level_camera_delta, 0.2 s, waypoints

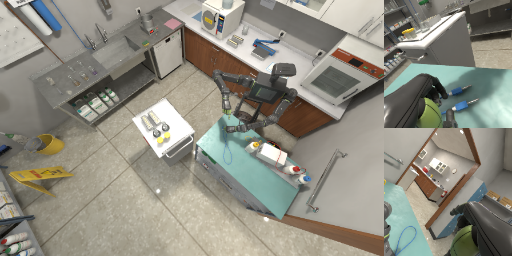R 335 1186 653, 3 83 -56, 5 -56 -83, 72, tips 15 -12 123, 15 106 123, 7 43 74, -10 40 66, -21 39 60. L 398 1480 640, -5 97 25, 100 5 0, 11, tips 18 -28 107, 18 -65 108, 6 -43 74, -10 -40 66, -21 -39 60. Base. Camera 1513, 0 91 40, 100 -1 0

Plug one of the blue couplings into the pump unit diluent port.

R500500500500500500499t500500500i500499500m500500500r500500499l501500499 L500524505499499500500t500500500i500500500m500500500r500500500l501500500 B500500500
